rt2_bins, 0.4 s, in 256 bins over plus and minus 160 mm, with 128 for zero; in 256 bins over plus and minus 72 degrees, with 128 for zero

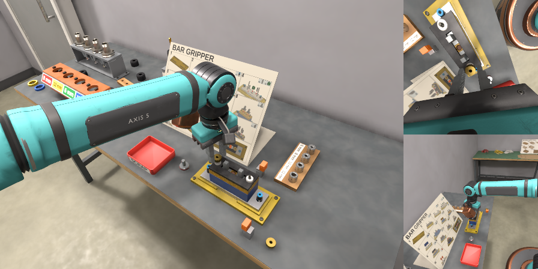R 550 -271 124, 0 0 -100, -82 57 0, 28. Camera 90 -457 666, 66 32 -68, 37 -93 -9

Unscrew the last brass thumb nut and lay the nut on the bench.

0 128 128 128 128 129 42 190
